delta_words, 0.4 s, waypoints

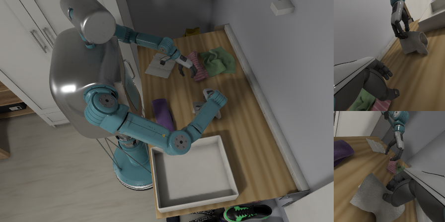R 109 1013 688, 0 100 5, -8 -5 100, 8, tips 16 38 123, 21 60 125, 5 61 125. L 16 1022 903, 8 99 -8, -94 10 32, 40, tips 15 -20 124, 21 -75 125, 4 -74 125. Base. Camera 1915, -9 84 54, 99 11 0

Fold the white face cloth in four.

R down 6 tipaway 0 close 8t502514495i499491497m500494498 L close 1t500500500i500500500m500500500 B500500500
